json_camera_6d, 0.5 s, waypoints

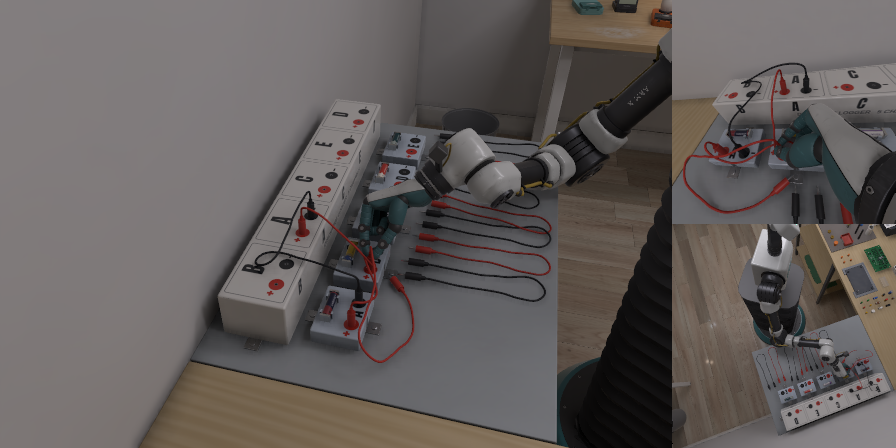R 62 44 1043, -29 96 -5, -89 -25 39, 0, tips 16 40 125, 16 56 126, 6 44 65, -10 41 58, -21 41 52. Base. Camera 1576, -2 -78 -63
{"arm": {"position": [0.062, 0.044, 1.043], "rotation": [-0.356, -0.157, -0.921, -0.889, -0.246, 0.386], "gripper": 0.000, "thumb": [0.016, 0.040, 0.125], "index": [0.016, 0.056, 0.126], "middle": [0.006, 0.044, 0.065], "ring": [-0.010, 0.041, 0.058], "little": [-0.021, 0.041, 0.052]}, "base": [0.000, 0.000, 0.000]}

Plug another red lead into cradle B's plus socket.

{"arm": {"position": [0.064, 0.055, 1.052], "rotation": [-0.410, -0.167, -0.897, -0.853, -0.277, 0.442], "gripper": 0.000, "thumb": [0.017, 0.063, 0.115], "index": [0.020, 0.032, 0.114], "middle": [0.006, 0.045, 0.065], "ring": [-0.010, 0.041, 0.057], "little": [-0.021, 0.041, 0.052]}, "base": [0.000, 0.000, 0.000]}
